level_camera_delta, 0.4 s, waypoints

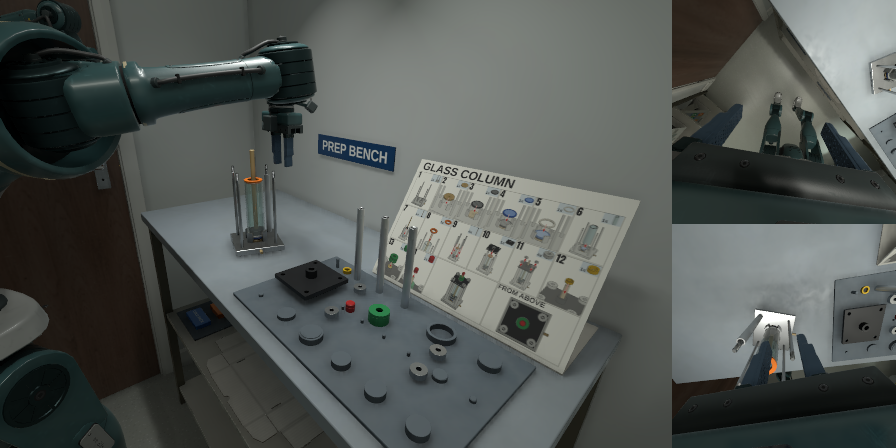R -133 171 898, 0 100 1, 70 1 -71, 36. L -614 73 873, 0 100 0, 97 0 -25, 110. Base. Camera 412, 1 36 93, 100 -3 0

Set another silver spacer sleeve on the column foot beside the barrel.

R617517383500500500500 L500500500 B500500500
